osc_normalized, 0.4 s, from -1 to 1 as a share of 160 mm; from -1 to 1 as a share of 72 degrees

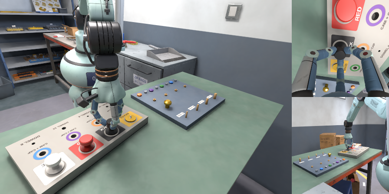R 533 -152 67, 0 0 -100, -99 13 0, 20, tips 0 -19 145, 15 9 145, -16 9 145. Base. Camera 922 -316 383, -70 53 -47, 59 81 4

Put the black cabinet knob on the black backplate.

[0.000, 0.002, 0.007, -0.004, -0.004, 0.076, 0.63, 0.000, -0.234, 0.141, 0.274, 0.150, 0.252, -0.272, 0.172, 0.253, 0.000, 0.000, 0.000]
